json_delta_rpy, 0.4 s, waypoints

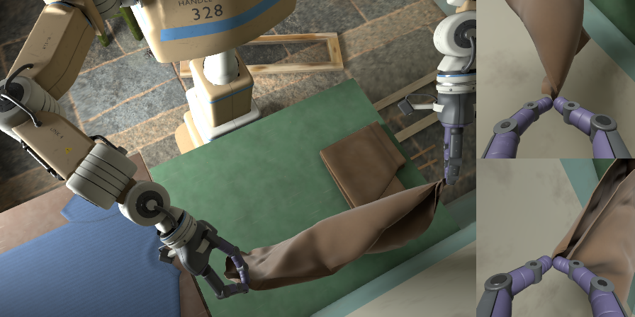R 659 -248 537, 74 37 -56, -67 54 -51, 0, tips 0 -12 145, 0 4 145. L 659 164 609, 77 -23 -59, -33 66 -68, 0, tips 0 6 147, 0 -11 148. Base. Camera 635 -254 1159, -29 15 -94, 44 90 1

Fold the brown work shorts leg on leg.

{"right": {"position": {"x": -20.5, "y": 0.0, "z": -51.4}, "rotation": {"roll": 0.1, "pitch": 0.6, "yaw": 0.0}, "thumb": {"thumb_x": 0.0, "thumb_y": 24.3, "thumb_z": -13.3}, "index": {"index_x": 0.0, "index_y": -33.0, "index_z": -23.1}}, "left": {"position": {"x": -21.3, "y": -0.8, "z": -48.9}, "rotation": {"roll": -11.9, "pitch": 8.4, "yaw": 9.2}, "thumb": {"thumb_x": 0.0, "thumb_y": -14.1, "thumb_z": -7.0}, "index": {"index_x": 0.0, "index_y": 23.2, "index_z": -11.2}}, "base": {"forward": 0.1, "left": 0.0, "turn_left": 0.0}}
